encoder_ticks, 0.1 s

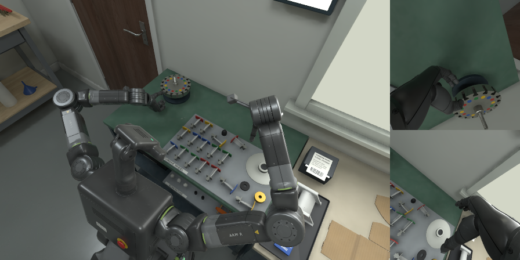R joints 156 52 -88 90 -83 101 -142, 502 -287 307, 0 0 -100, 100 0 0, 96, tips 15 -12 123, 21 106 124, 4 106 125, -13 107 122, -28 104 102. L joints 133 59 -106 118 72 -68 -120, 609 255 75, 97 -6 -24, 24 -2 97, 40, tips 15 -19 124, 24 -74 125, 7 -75 125, -10 -40 66, -21 -39 59. Torso joints 108. Base. Camera -22 -357 943, 50 32 -80, 53 -85 -1
3819,2642,1041,3067,1107,3196,435,96,15,-12,123,21,106,124,4,106,125,-13,107,122,-28,104,102,3563,2716,838,3388,2863,1277,686,40,15,-19,124,24,-74,125,7,-75,125,-10,-40,66,-21,-39,59,108,0,0,2048

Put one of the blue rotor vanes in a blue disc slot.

3819,2642,1042,3067,1108,3196,435,96,15,-12,123,21,106,124,4,106,125,-13,107,122,-28,104,102,3582,2712,854,3377,2892,1258,669,19,15,-31,124,24,-63,125,7,-63,125,-10,-40,65,-21,-39,59,108,0,0,2048
